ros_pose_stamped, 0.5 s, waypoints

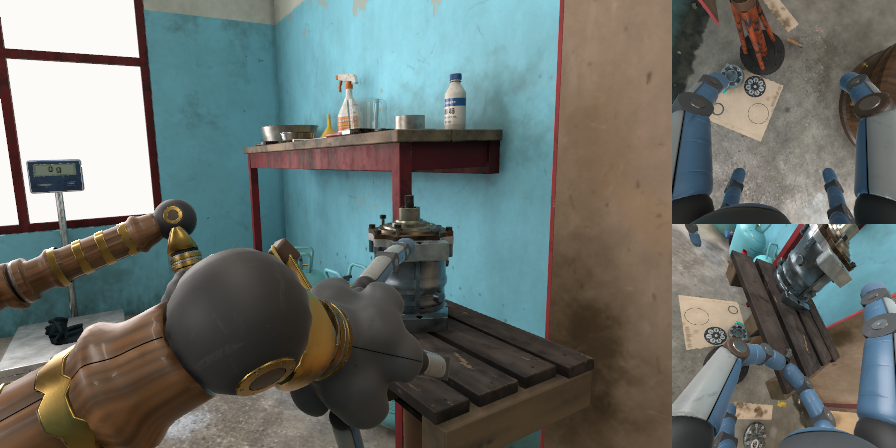R 656 -156 592, 72 50 -49, 57 -82 0, 3, tips 0 -11 164, 132 0 169, 0 12 164, -132 0 169. L 539 245 451, 13 -38 -91, -48 -83 28, 195, tips 0 110 179, 110 0 179, 0 -110 179, -110 0 179. Camera 393 -535 820, 46 88 -15, 88 -47 -3
right_pose: {position: {x: 0.6558, y: -0.1564, z: 0.5920}, orientation: {x: -0.822, y: -0.260, z: -0.484, w: 0.152}}
right_gripper: {position: 0.0028}
right_thumb: {thumb_x: 0.0000, thumb_y: -0.0107, thumb_z: 0.1637}
right_index: {index_x: 0.1316, index_y: 0.0000, index_z: 0.1687}
right_middle: {middle_x: 0.0004, middle_y: 0.0117, middle_z: 0.1641}
right_ring: {ring_x: -0.1316, ring_y: 0.0000, ring_z: 0.1687}
left_pose: {position: {x: 0.5386, y: 0.2446, z: 0.4507}, orientation: {x: 0.951, y: -0.231, z: 0.109, w: 0.176}}
left_gripper: {position: 0.1954}
left_thumb: {thumb_x: 0.0000, thumb_y: 0.1098, thumb_z: 0.1788}
left_index: {index_x: 0.1098, index_y: 0.0000, index_z: 0.1788}
left_middle: {middle_x: 0.0000, middle_y: -0.1098, middle_z: 0.1788}
left_ring: {ring_x: -0.1098, ring_y: 0.0000, ring_z: 0.1788}

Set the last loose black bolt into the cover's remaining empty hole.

right_pose: {position: {x: 0.6576, y: -0.1529, z: 0.6976}, orientation: {x: -0.827, y: -0.371, z: -0.422, w: 0.013}}
right_gripper: {position: 0.0001}
right_thumb: {thumb_x: 0.0000, thumb_y: -0.0075, thumb_z: 0.1613}
right_index: {index_x: 0.1305, index_y: 0.0000, index_z: 0.1687}
right_middle: {middle_x: -0.0006, middle_y: 0.0058, middle_z: 0.1593}
right_ring: {ring_x: -0.1305, ring_y: 0.0000, ring_z: 0.1687}
left_pose: {position: {x: 0.5386, y: 0.2446, z: 0.4508}, orientation: {x: 0.951, y: -0.231, z: 0.109, w: 0.175}}
